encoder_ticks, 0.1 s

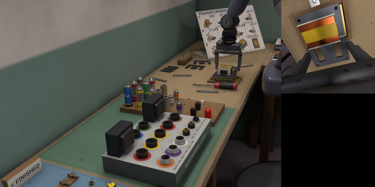R joints 14 34 119 1 26 -105, 357 -70 851, 1 0 -100, 100 1 1, 95. Torso joints 516. Base. Camera 28 1426 1329, 45 -81 -37, -89 -46 -7
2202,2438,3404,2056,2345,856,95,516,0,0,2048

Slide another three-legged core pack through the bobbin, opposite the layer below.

2194,2437,3406,2056,2345,865,86,516,0,0,2048
